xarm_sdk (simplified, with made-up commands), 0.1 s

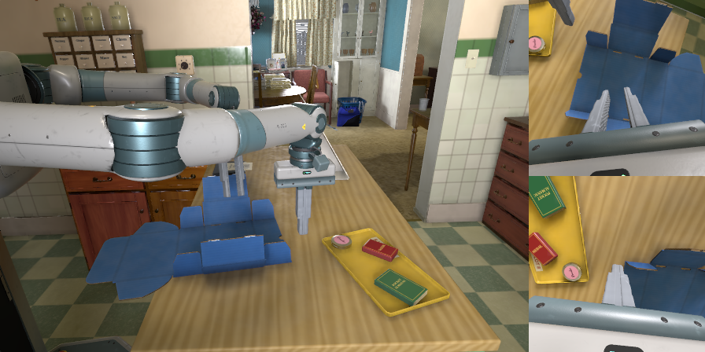R 769 -166 100, -1 0 -100, -100 3 1, 0. L 619 -5 134, 1 -43 -90, -93 -33 15, 30. Base. Camera 585 -827 523, 13 91 -39, 99 -16 -3
right.set_servo_cartesian([769.1, -166.3, 99.9, 179.4, -0.2, -91.7])
right.set_gripper_position(0)
left.set_servo_cartesian([619.3, -4.6, 134.0, 170.9, -23.8, -66.9])
left.set_gripper_position(199)
base.move(0.0, 0.0, 0.0)

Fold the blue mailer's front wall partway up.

right.set_servo_cartesian([770.7, -163.4, 100.5, 179.7, 0.1, -90.3])
left.set_servo_cartesian([631.8, -65.2, 90.8, 178.4, -29.4, -86.1])
base.move(0.2, 0.0, 0.0)
